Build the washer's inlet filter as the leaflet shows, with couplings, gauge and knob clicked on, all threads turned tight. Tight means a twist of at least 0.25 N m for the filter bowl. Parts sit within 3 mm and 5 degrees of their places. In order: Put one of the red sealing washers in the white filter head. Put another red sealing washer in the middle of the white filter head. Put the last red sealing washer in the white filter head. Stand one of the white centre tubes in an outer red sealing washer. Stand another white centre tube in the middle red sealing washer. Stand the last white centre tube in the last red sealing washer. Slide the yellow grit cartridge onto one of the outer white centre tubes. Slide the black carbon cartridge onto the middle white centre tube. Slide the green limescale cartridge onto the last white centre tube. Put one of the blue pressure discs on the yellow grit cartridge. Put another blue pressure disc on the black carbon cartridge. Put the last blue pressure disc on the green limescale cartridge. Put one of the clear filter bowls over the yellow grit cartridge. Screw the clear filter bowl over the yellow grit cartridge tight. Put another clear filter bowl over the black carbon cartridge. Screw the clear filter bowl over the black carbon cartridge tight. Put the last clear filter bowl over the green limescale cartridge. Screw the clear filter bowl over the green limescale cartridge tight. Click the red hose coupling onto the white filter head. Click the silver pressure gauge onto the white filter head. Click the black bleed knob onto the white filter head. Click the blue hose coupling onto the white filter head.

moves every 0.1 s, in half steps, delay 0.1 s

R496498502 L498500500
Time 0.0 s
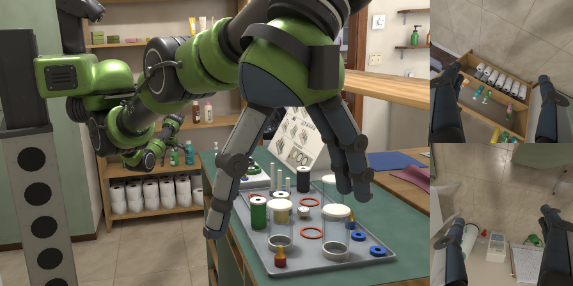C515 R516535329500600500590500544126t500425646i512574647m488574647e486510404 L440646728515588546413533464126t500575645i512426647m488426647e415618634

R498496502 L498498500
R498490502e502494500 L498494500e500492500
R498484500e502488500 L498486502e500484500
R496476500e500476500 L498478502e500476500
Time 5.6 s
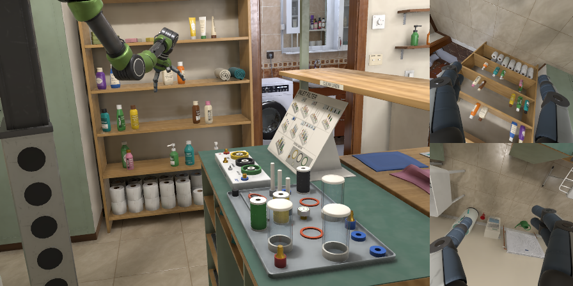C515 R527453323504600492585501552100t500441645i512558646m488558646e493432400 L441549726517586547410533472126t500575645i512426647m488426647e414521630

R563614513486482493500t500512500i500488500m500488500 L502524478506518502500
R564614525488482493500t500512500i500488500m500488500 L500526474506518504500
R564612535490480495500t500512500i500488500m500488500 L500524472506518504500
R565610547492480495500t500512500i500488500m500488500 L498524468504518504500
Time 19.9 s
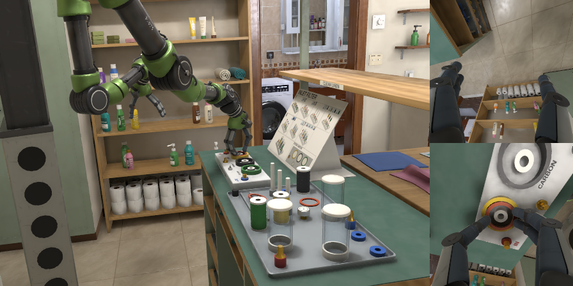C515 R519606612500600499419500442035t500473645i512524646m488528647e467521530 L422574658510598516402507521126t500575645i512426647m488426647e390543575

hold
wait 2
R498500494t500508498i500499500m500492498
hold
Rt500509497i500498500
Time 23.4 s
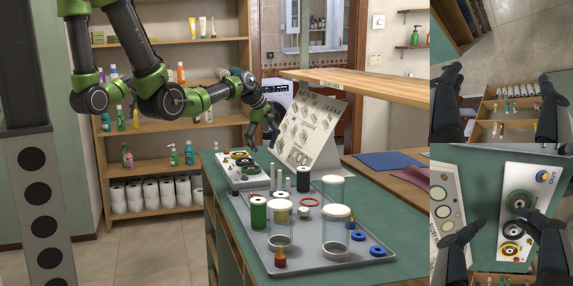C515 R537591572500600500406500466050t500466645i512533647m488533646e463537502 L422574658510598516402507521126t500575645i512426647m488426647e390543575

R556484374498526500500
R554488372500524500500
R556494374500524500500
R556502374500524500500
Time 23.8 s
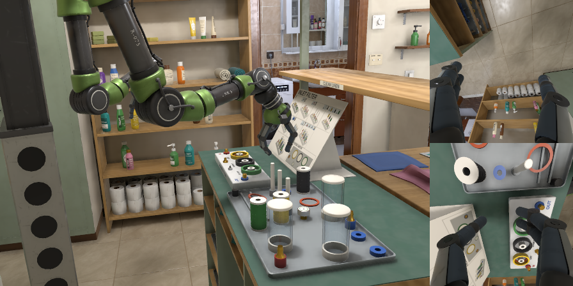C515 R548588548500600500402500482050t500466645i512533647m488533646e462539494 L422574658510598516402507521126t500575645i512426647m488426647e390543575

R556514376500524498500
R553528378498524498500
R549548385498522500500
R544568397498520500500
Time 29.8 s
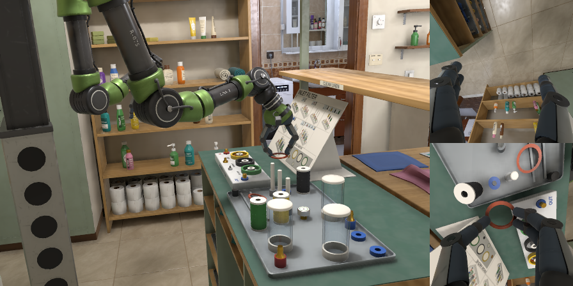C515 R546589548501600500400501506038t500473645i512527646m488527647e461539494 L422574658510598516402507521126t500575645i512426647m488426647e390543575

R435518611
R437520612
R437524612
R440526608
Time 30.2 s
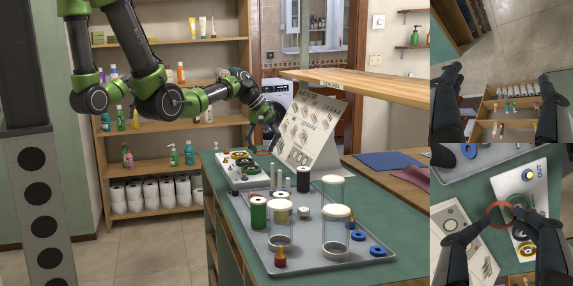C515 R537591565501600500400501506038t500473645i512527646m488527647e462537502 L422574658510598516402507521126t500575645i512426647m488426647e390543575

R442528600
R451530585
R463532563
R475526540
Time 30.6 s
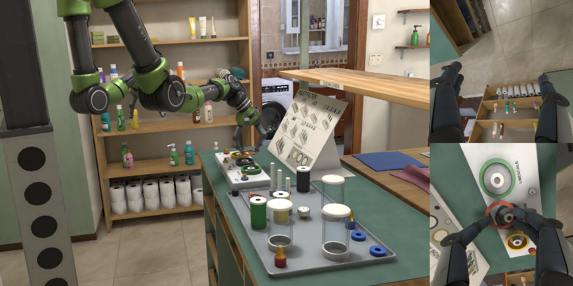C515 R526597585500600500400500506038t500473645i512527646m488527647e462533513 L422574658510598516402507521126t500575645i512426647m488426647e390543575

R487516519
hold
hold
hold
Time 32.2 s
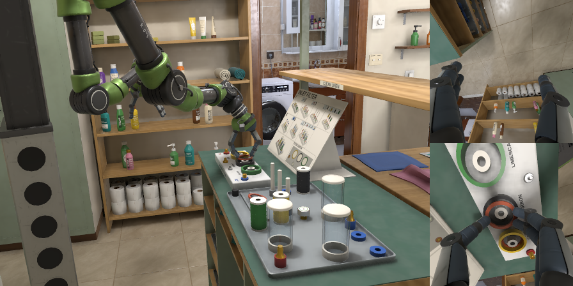C515 R523603590499600500400499507038t500473645i512527646m488527647e463530518 L422574658510598516402507521126t500575645i512426647m488426647e390543575

hold
hold
hold
R500498498i500491498
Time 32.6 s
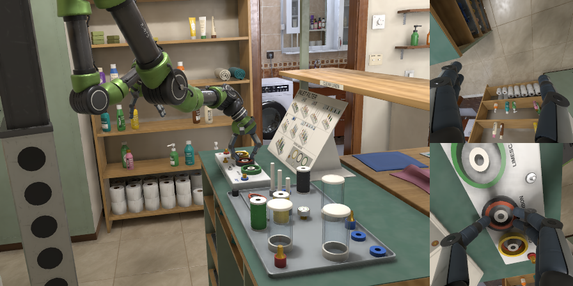C515 R523606590499600500400499507038t500473645i512527646m488527647e463530518 L422574658510598516402507521126t500575645i512426647m488426647e390543575

Rt500507499i500495499m500495499
Rt500499500i500501499m500502499
Rt500493501i500506500m500506500
Rt500492501i500507500m500507500
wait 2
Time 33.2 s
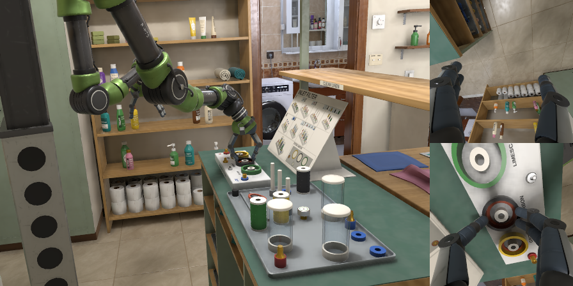C515 R523605590499600500400499507049t500466645i512532646m488532646e464529518 L422574658510598516402507521126t500575645i512426647m488426647e390543575

Rt500499500
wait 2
R499476482500500502500t500501500i500499500m500499500
R501454464500502504500
R505440430500508506500
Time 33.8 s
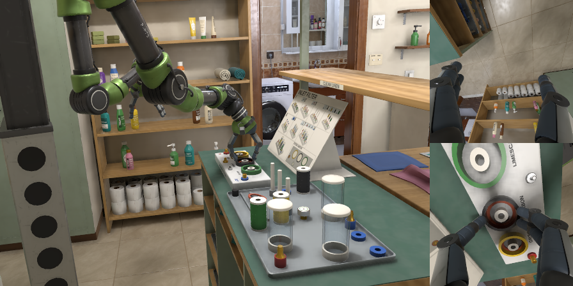C515 R523605590499600500400499507052t500465646i512534646m488534646e463530518 L422574658510598516402507521126t500575645i512426647m488426647e390543575

R508442398497512510500
R507448376497514512500
R508454366497514512500
R510460364495514514500
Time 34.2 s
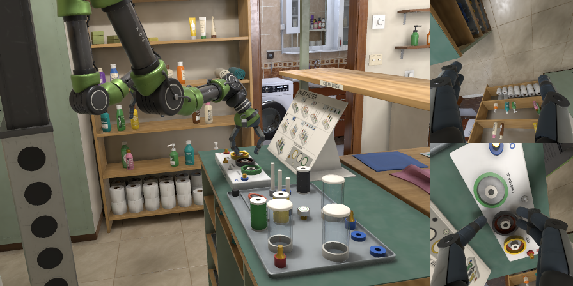C515 R524595576495600499401495512051t500466646i512533646m488533646e460535507 L422574658510598516402507521126t500575645i512426647m488426647e390543575

R510464364495514514500
R510468364495514514500
R509472362495514514500
R509480362493514514500
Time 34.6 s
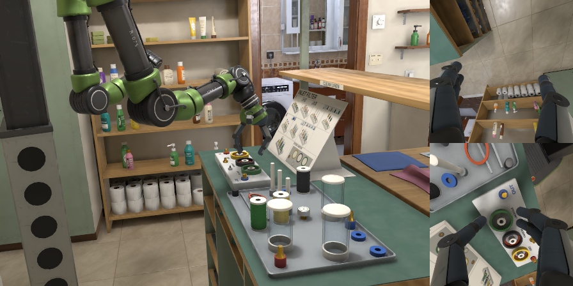C515 R525589556488599498403488519051t500466646i512533646m488533646e457540495 L422574658510598516402507521126t500575645i512426647m488426647e390543575

R509492362493514512500
R507518378493514512500
R506540398495512510500
R503554432
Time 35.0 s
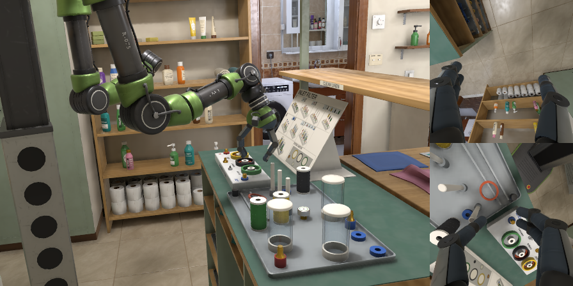C515 R527587530479598497406481529051t500466646i512533646m488533646e453542486 L422574657510598516402507521126t500575645i512426647m488426647e390543575

R501554464
R499540486
R498520496498500500500
hold
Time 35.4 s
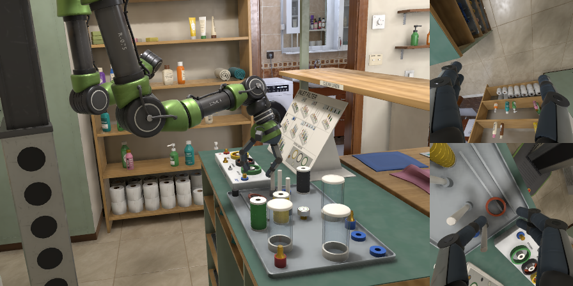C515 R528596522477597496408479532051t500466646i512533646m488533646e452542483 L423574657510598516402507521126t500575645i512426647m488426647e390543575

hold
hold
R500522498
R500546500
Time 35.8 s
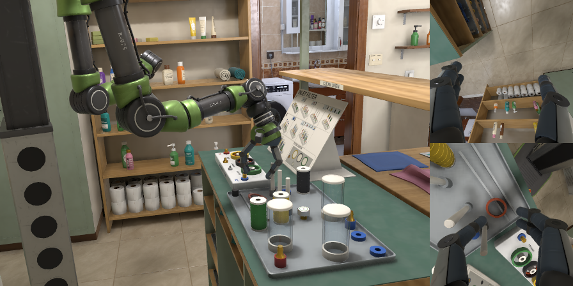C515 R528597522476597495408479532051t500466646i512533646m488533646e452542484 L422574658510598516402507521126t500575645i512426647m488426647e390543575

R498558500
R498554500
R498536498
R498518498
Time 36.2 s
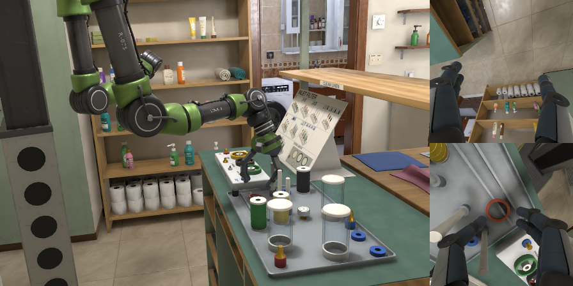C515 R528605522476597495408479532051t500466646i512533646m488533646e452542484 L422574658510598516402507521126t500575645i512426647m488426647e390543575

hold
hold
hold
hold
R498504498
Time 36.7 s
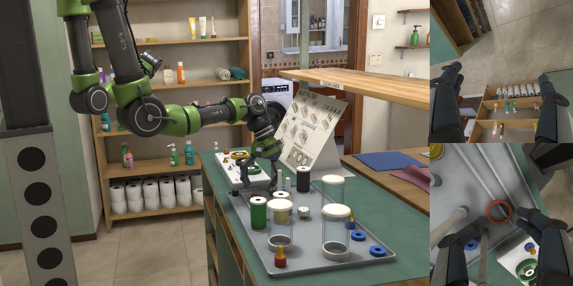C515 R528607522476597496408479532051t500466646i512533646m488533646e452542484 L422574657510598516402507521126t500575645i512426647m488426647e390543575

R498508498
R498512498
R500512500
R500512500
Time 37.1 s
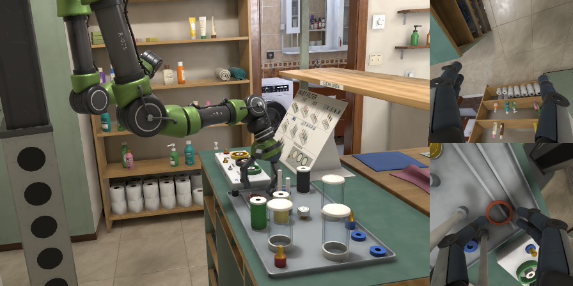C515 R528609522476597495408479532051t500466646i512533646m488533646e452542484 L422574658510598516402507521126t500575645i512426647m488426647e390543575

R500512500
R498512498
R498514498
R498514498
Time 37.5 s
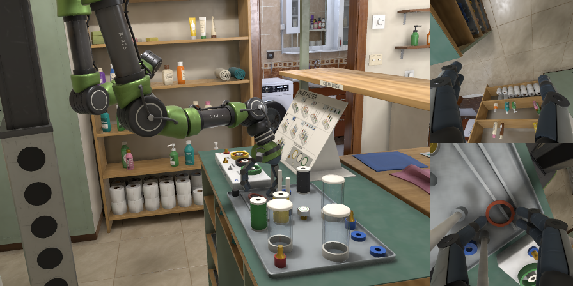C515 R528611522476597496408479532051t500466646i512533646m488533646e452542484 L422574658510598516402507521126t500575645i512426647m488426647e390543575

R498512498
R498512498
R498512498
hold
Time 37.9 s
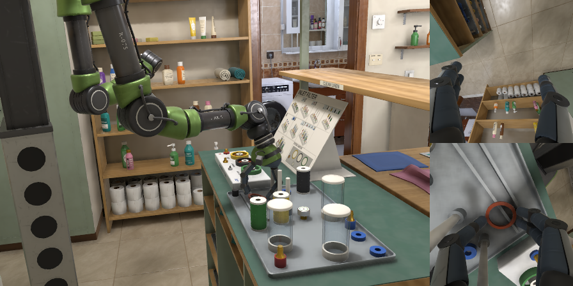C515 R528614522476597495408479532051t500466646i512533646m488533646e452542484 L422574658510598516402507521126t500575645i512426647m488426647e390543575

hold
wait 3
Rt500505500i500495500m500495500
hold
Rt500505500m500495500
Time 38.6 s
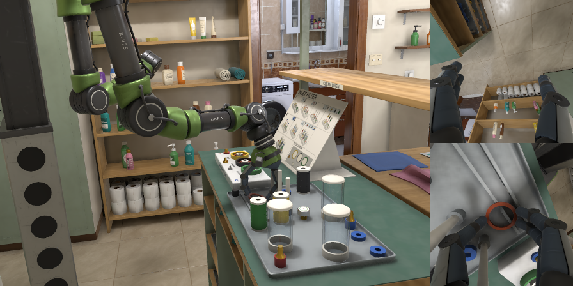C515 R528614522477597495408479532047t500468646i512531646m488531646e453542484 L422574658510598516402507521126t500575645i512426647m488426647e390543575

R500500500t500505500i500495500m500501500
Rt500505500m500501500
Rt500506500i500495500
Rt500506500i500499500
Rt500506500
Rt500502500m500499500
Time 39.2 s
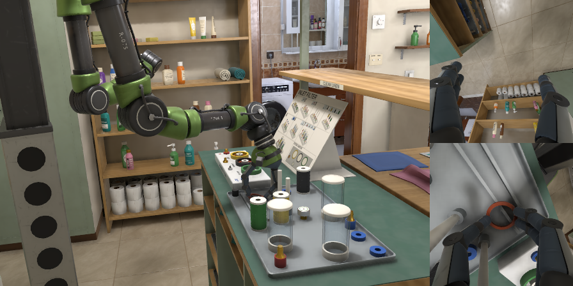C515 R528614522477597495408479532039t500474646i512529647m488531647e453542484 L422574657510598516402507521126t500575645i512426647m488426647e390543575

Rt500506498i500494499m500495499
Rt500510496i500490498m500491498
Rt500513495i500488497m500490498
R496490498
R496472498i500488497
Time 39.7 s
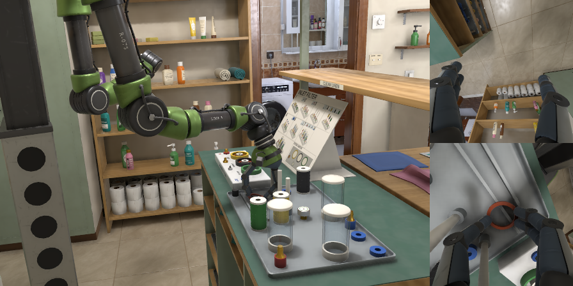C515 R528614522477597495408479532038t500475645i512529647m488530646e453542484 L422574657510598516402507521126t500575645i512426647m488426647e390543575

R498442498
R498414498
R498394504500500498500
R497384514
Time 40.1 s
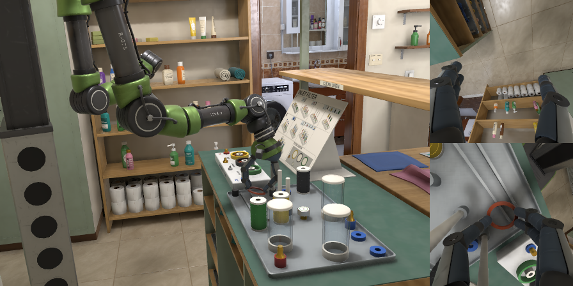C515 R528606522477597496408479532038t500475645i512529647m488530646e452542484 L423574658510598516402507521126t500575645i512426647m488426647e390543575

R497400540502500494500
R496434574503500490500
R494474602503500486500
R493506618503500484500
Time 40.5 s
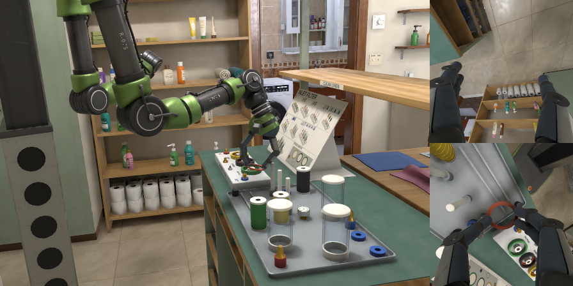C515 R528591526479598496407482532038t500475645i512529647m488530646e453542485 L422574657510598516402507521126t500575645i512426647m488426647e390543575

R493526620503500482500
R495538620503500482500
R493540614503500482500
R494540606505500484500
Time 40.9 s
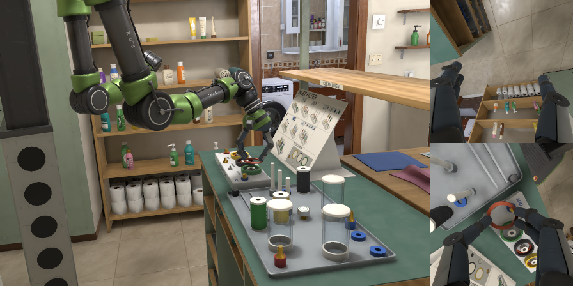C515 R527593548490599498406491532038t500475645i512529647m488530646e456540493 L423574658510598516402507521126t500575645i512426647m488426647e390543575

R495534592505500486500
R495526572503500488500
R496518548503500492500
hold
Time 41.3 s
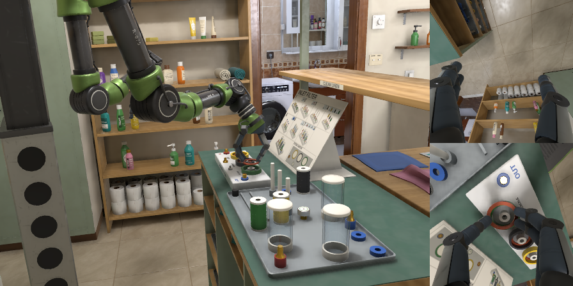C515 R527599565498600499405499532038t500475645i512529647m488530646e459537502 L422574658510598516402507521126t500575645i512426647m488426647e390543575

R499502508
hold
hold
hold
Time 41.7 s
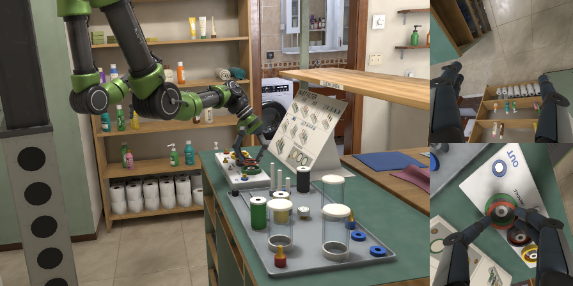C515 R527600568500600500405500532038t500475645i512529647m488530646e459537504 L422574658510598516402507521126t500575645i512426647m488426647e390543575

R500512496
R502524496
R502528496
R502524496500500500500
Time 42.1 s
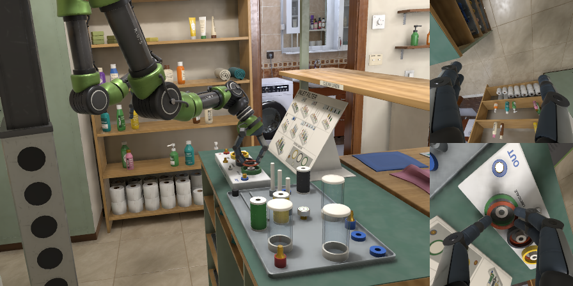C515 R527602568500600500405500532038t500475645i512529647m488530646e460537504 L422574658510598516402507521126t500575645i512426647m488426647e390543575

R500516496
hold
R498502498
hold
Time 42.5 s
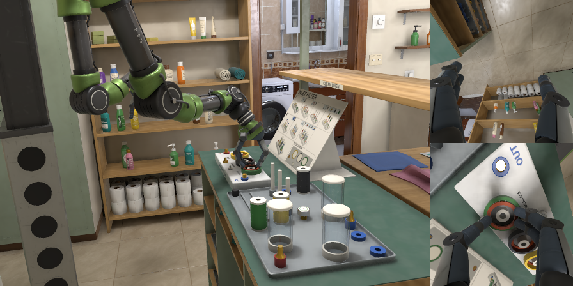C515 R527605568500600500405500532038t500475645i512529647m488530646e460536504 L422574658510598516402507521126t500575645i512426647m488426647e390543575

hold
Rt500511496i500489497m500492498
Rt500503499i500495499m500497500
Rt500493500i500502499m500502500
Rt500490500i500505499m500504500
Rt500489501i500506500m500505500
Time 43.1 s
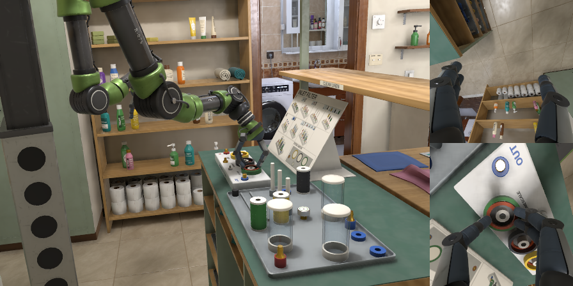C515 R527606568500600500405500532040t500472645i512529646m488530646e460536504 L422574658510598516402507521126t500575645i512426647m488426647e390543575

Rt500494500i500504500
Rt500498500
hold
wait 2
R503474486500496502500t500508500i500492500m500492500
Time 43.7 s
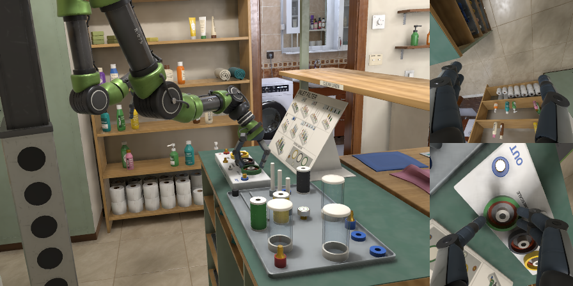C515 R527606568500600500405500532053t500465645i512534646m488534646e460536504 L422574658510598516402507521126t500575645i512426647m488426647e390543575

R510448469500490504500t500512500i500488500m500488500
R523434436500480506500t500512500m500488500
R533436406501472508500t500505500i500496500m500497500
R541446383501466510500t500504499i500497499m500497499
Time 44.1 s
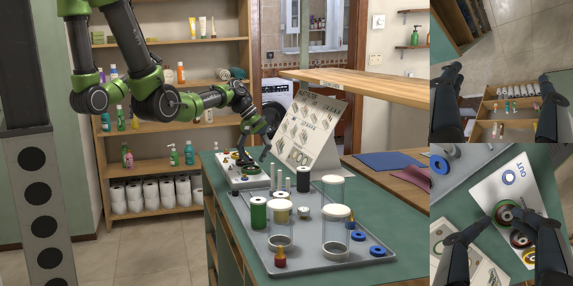C515 R529598562497600499403498525031t500476645i512524646m488523646e459538501 L422574658510598516402507521126t500575645i512426647m488426647e390543575

R546454375501462510500t500503500i500497500m500497500
R545460377501462510500t500504500i500496500m500496500
R541464385501464508500m500496501
R533472404502470506500t500501500i500499500m500499500
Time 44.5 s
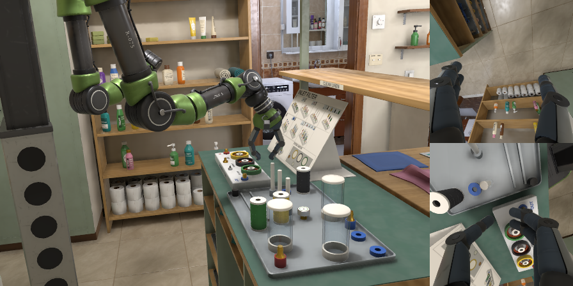C515 R537590541491600499400491504024t500479645i512521646m488520646e457541490 L422574657510598516402507521126t500575645i512426647m488426647e390543575

R526478428502478504500t500506498i500496499m500495499
R515486457502486504500t500501500i500499500m500498500
R506492478t500505498i500496499m500495498
Rt500497501i500500501m500501500
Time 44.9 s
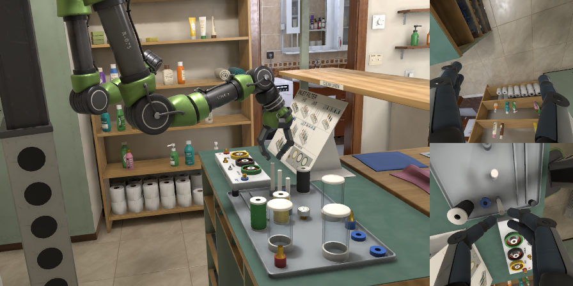C515 R541587530488599499401488491018t500483644i512518646m488517646e456541486 L422574657510598516402507521126t500575645i512426647m488426647e390543575

Rm500502501
hold
hold
R498522500
R498544498
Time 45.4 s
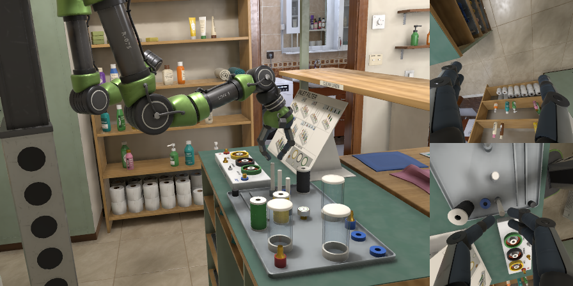C515 R541587530488599499401488491021t500480645i512519647m488518647e456541485 L422574658510598516402507521126t500575645i512426647m488426647e390543575

R498556498
R498552498
R498534498
hold
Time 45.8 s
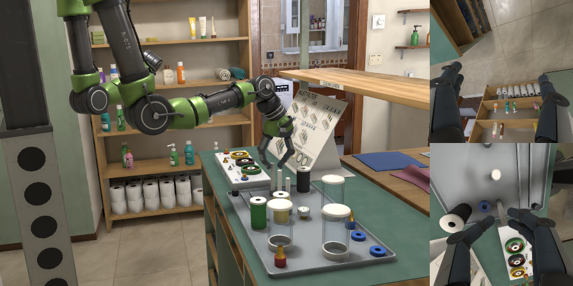C515 R541593530488599499401488491021t500480645i512519647m488519647e456541485 L422574657510598516402507521126t500575645i512426647m488426647e390543575

hold
R498500500
hold
hold
hold
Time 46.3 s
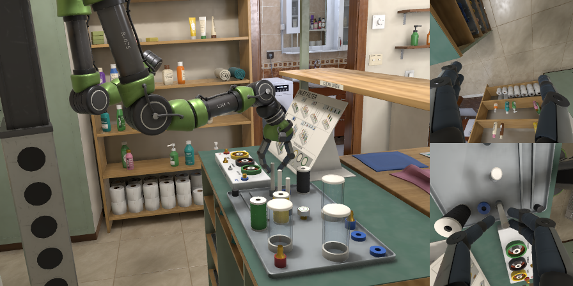C515 R541597530488599499401488491021t500480645i512519647m488519647e456542485 L422574657510598516402507521126t500575645i512426647m488426647e390543575

Rt500503501i500496500m500495500
Rt500504501i500495500m500494500
Rt500505500i500495500m500494500
Rt500506500i500495500m500494500
Rt500506500i500495500m500494500
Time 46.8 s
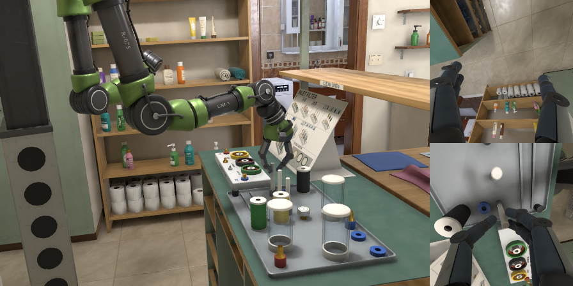C515 R541597530488599499401488491012t500484646i512514647m488513647e456541485 L422574658510598516402507521126t500575645i512426647m488426647e390543575

Rt500506500i500495500m500494500
Rt500506500i500495500m500494500
Rt500501500i500494500
Rt500503498i500497498m500497498
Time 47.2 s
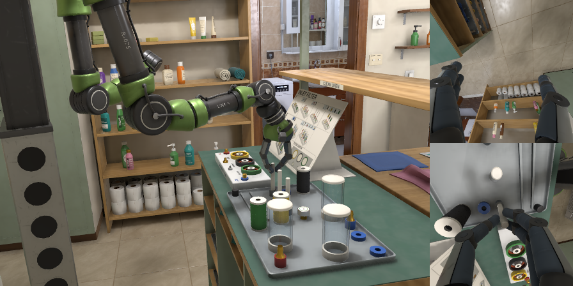C515 R541597530488599499401488491002t500490646i512510647m488508648e456541485 L422574658510598516402507521126t500575645i512426647m488426647e390543575

Rt500505497i500496498m500497498
R500496498i500498498
R500478498t500507498i500496499m500496499
R498456502i500495498
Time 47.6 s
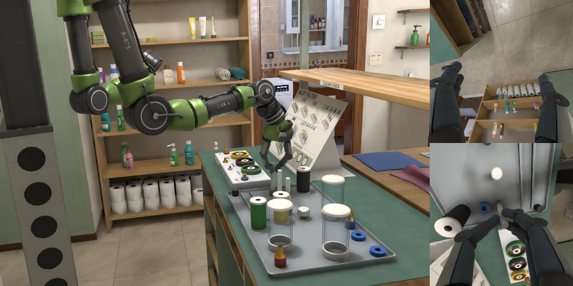C515 R541597530488599499401488491001t500490645i512509647m488506647e456541485 L422574658510598516402507521126t500575645i512426647m488426647e390543575

R492436523500498498500
R484426551500496500500
R478432581500494500500
R472444604500492500500
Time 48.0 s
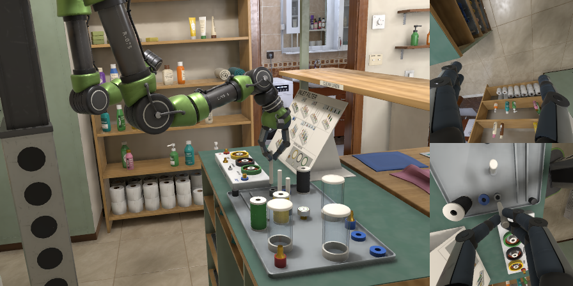C515 R540586535488599499401488489000t500491646i512510647m488506647e456541486 L422574657510598516402507521126t500575645i512426647m488426647e390543575

R469454616498492500500
R467460622500492500500
R466464624500492500500
R466468624500490502500
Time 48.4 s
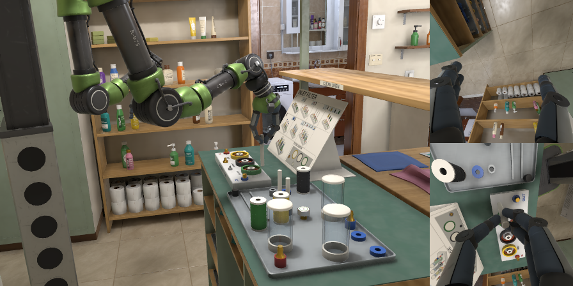C515 R535579554489599498402489485000t500491646i512510647m488506647e461539494 L423574658510598516402507521126t500575645i512426647m488426647e390543575

R467468622500490502500
R467468622502490500500t500504498i500495498
R466470624502492500500i500496499
R466470624502492500500
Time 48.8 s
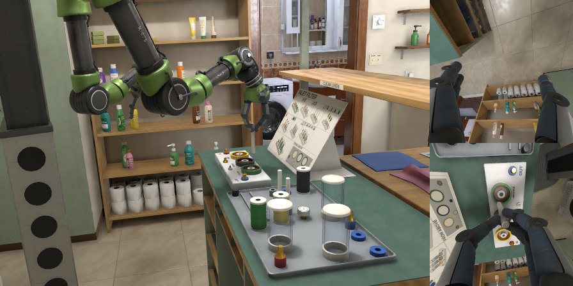C515 R530574573488599497403488480000t500491646i512510647m488506647e465534506 L422574658510598516402507521126t500575645i512426647m488426647e390543575

R466470624502492500500
R467470622502490500500
R469470616500490500500
R472472604500492500500i500495498
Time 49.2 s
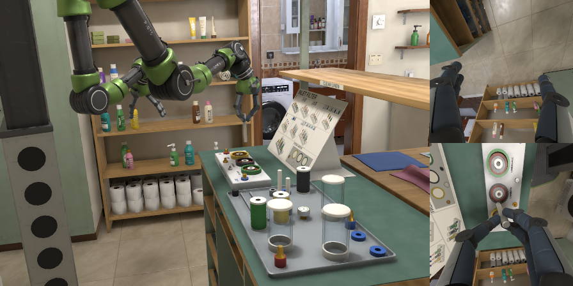C515 R524569597488599496404488474000t500491645i512510647m488505647e468527520 L422574658510598516402507521126t500575645i512426647m488426647e390543575

R476476584502494500500t500505498m500497498
R481482563502496500500
R487488537
hold
